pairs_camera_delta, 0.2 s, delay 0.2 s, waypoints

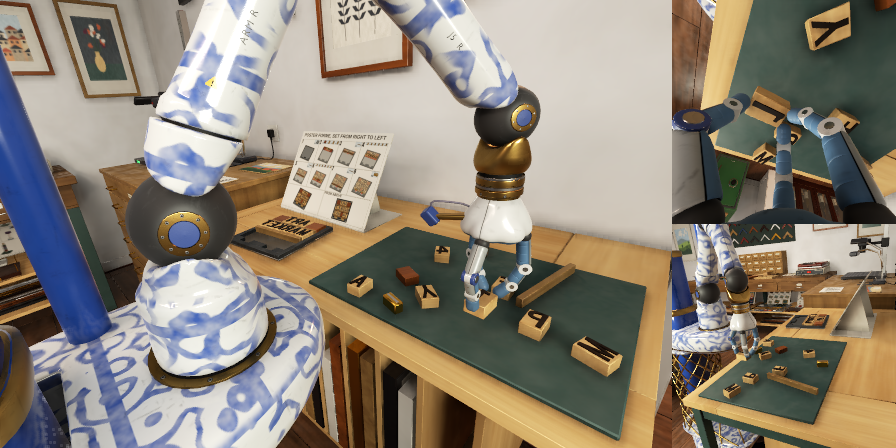R 236 97 496, 9 93 36, 74 -30 60, 35, tips 0 -51 147, 11 7 148, -12 7 148. Base. Camera 372, -7 -93 -36

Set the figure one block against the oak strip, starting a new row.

position x=-75 y=-32 z=+73 rotation rx=+0.0 ry=+0.4 rz=+0.5 grip=-15 thumb thumb_x=+0 thumb_y=+5 thumb_z=+0 index index_x=-1 index_y=-4 index_z=-1 middle middle_x=+0 middle_y=-3 middle_z=-1 | base forward=+0 left=+0 turn_left=+0.0
